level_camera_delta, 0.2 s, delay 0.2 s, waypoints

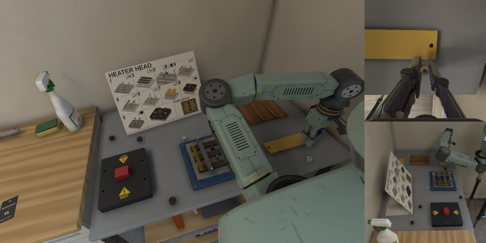R 425 564 428, 1 100 1, 97 -1 25, 14. Base. Camera 1459, -8 69 72, 99 11 0

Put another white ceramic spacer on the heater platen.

R400481473499500500496 B500500500
